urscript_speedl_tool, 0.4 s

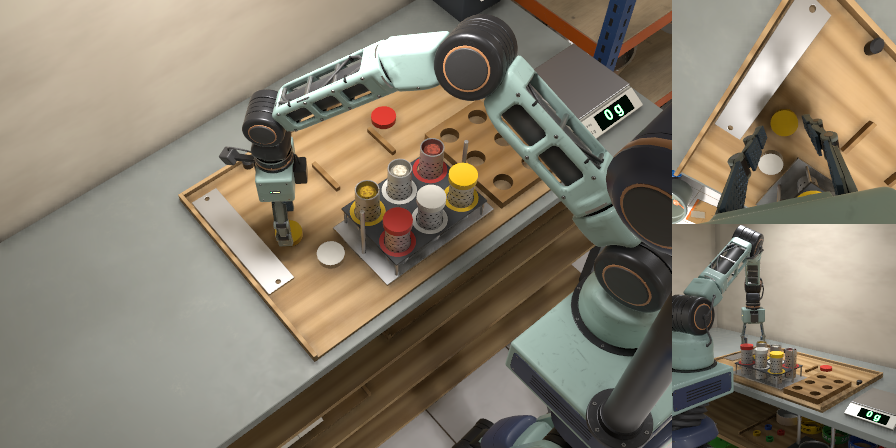R -152 1226 841, 0 100 0, -1 0 100, 65. Base. Camera 1286, -4 83 56, 100 5 0

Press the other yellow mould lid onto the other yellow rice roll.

speedl(in_tool([-0.004, 0.000, 0.040, 0.00, 0.00, 0.00]), a=5)
rq_move(136)
set_base([0.000, 0.000, 0.000])
